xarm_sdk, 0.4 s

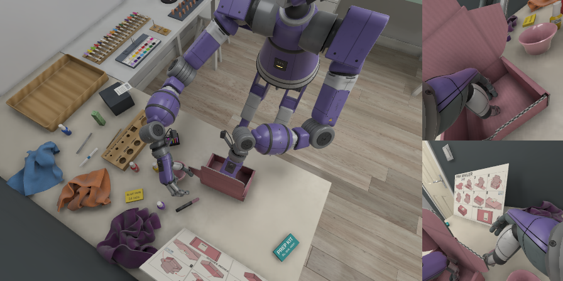R 612 -90 898, -19 66 -72, 96 27 0, 53, tips 15 12 124, 23 81 125, 6 81 126, -11 41 66. L 494 6 798, -7 -1 -100, -100 -2 7, 21, tips 15 -29 125, 24 -64 125, 6 -65 125, -10 -40 66. Base. Camera 789 129 1700, -41 -26 -88, -51 86 -2
right.set_servo_cartesian([612.4, -90.2, 897.7, -179.9, -43.6, 105.8])
right.set_gripper_position(474)
right.move_thumb(15.0, 12.5, 124.3)
right.move_index(23.4, 80.9, 125.4)
right.move_middle(6.0, 81.0, 125.5)
right.move_ring(-10.5, 40.5, 66.0)
left.set_servo_cartesian([493.7, 5.7, 798.1, 176.3, -0.3, -89.0])
left.set_gripper_position(183)
left.move_thumb(14.6, -28.7, 124.6)
left.move_index(23.8, -63.5, 125.0)
left.move_middle(6.2, -65.3, 125.0)
left.move_ring(-9.8, -40.2, 65.9)
base.move(0.0, 0.0, 0.0)

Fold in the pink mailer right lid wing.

right.set_servo_cartesian([577.1, -91.4, 897.6, -180.0, -45.3, 105.0])
right.set_gripper_position(456)
right.move_thumb(15.0, 13.5, 124.2)
right.move_index(23.4, 79.8, 125.4)
right.move_middle(6.0, 80.0, 125.5)
right.move_ring(-9.5, 40.5, 66.0)
left.set_servo_cartesian([492.8, 7.0, 789.8, 175.0, -0.2, -89.0])
left.set_gripper_position(249)
left.move_thumb(14.4, -28.6, 124.6)
left.move_index(24.9, -73.3, 127.0)
left.move_middle(7.0, -70.8, 126.5)
left.move_ring(-9.8, -40.5, 66.3)
base.move(-0.2, 0.1, 0.0)
